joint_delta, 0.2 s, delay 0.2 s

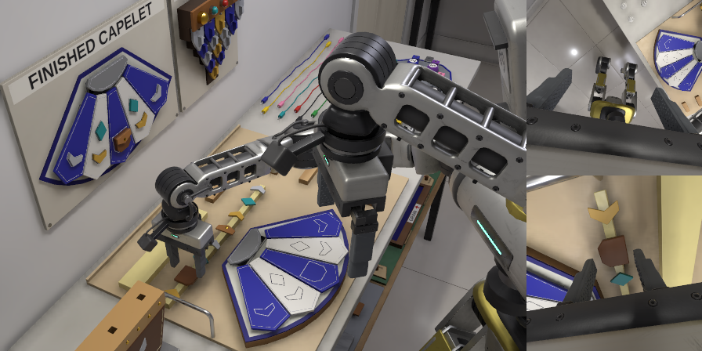R joints 73 35 -67 62 -109 96 -27, 563 -283 877, -2 -1 -100, 77 -64 -1, 52. L joints 157 10 -129 63 -25 108 -141, 393 95 1299, 0 0 -100, 0 -100 0, 110. Torso joints 383. Base. Camera 587 583 1800, -16 -76 -63, -98 21 0

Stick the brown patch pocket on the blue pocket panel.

R497501499501498493501500 B500500500
